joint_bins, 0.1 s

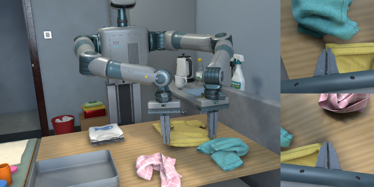R joints 82 2 -95 60 80 -78 -96, 721 50 40, 10 0 -100, -39 -92 -4, 4. L joints 88 32 -108 74 94 -71 -134, 716 257 33, 0 0 -100, 8 -100 0, 3. Torso joints 688. Base. Camera 1679 -246 478, -95 20 -23, 21 98 -5

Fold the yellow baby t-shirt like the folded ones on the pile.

128 128 128 127 127 129 114 10 128 127 128 127 128 128 127 10 128 128 128 128
